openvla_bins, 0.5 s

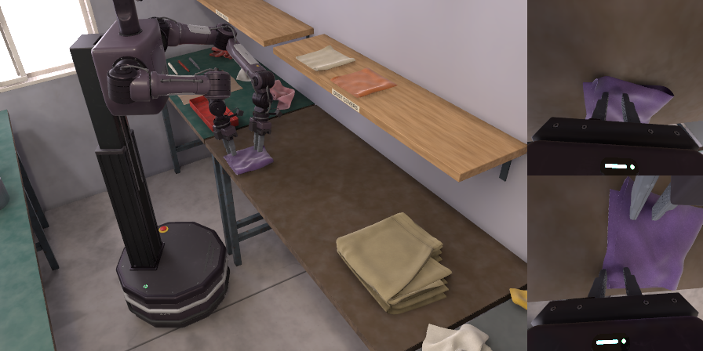R -135 -99 2098, 24 86 46, 56 26 -79, 30. L -23 -115 2103, -9 94 32, 47 32 -82, 24. Base. Camera 1176, -7 -80 -59

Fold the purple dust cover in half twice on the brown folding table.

123 130 124 128 128 128 70 121 126 130 128 128 128 55 128 128 128
